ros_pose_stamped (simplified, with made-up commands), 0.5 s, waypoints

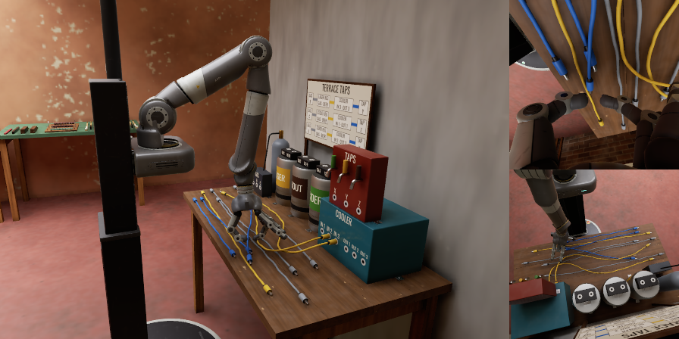R 340 -152 74, 1 -27 -96, 93 -34 10, 18, tips 0 -22 158, 30 125 157, 0 20 160, -30 122 160. Base. Camera -150 -1258 696, 40 87 -28, 91 -41 2
pose: {position: {x: 0.3397, y: -0.1522, z: 0.0741}, orientation: {x: 0.817, y: 0.561, z: -0.072, w: 0.113}}
gripper: {position: 0.0183}
thumb: {thumb_x: 0.0000, thumb_y: -0.0218, thumb_z: 0.1576}
index: {index_x: 0.0303, index_y: 0.1246, index_z: 0.1569}
middle: {middle_x: 0.0000, middle_y: 0.0197, middle_z: 0.1601}
ring: {ring_x: -0.0303, ring_y: 0.1218, ring_z: 0.1596}
base: {forward: 0.0000, left: 0.0000, turn_left: 0.000}

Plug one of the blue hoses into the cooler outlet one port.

pose: {position: {x: 0.3358, y: -0.1493, z: 0.0131}, orientation: {x: 0.799, y: 0.601, z: 0.021, w: 0.025}}
gripper: {position: 0.0187}
thumb: {thumb_x: 0.0000, thumb_y: -0.0222, thumb_z: 0.1579}
index: {index_x: 0.0303, index_y: 0.1246, index_z: 0.1568}
middle: {middle_x: 0.0000, middle_y: 0.0199, middle_z: 0.1602}
ring: {ring_x: -0.0303, ring_y: 0.1261, ring_z: 0.1553}
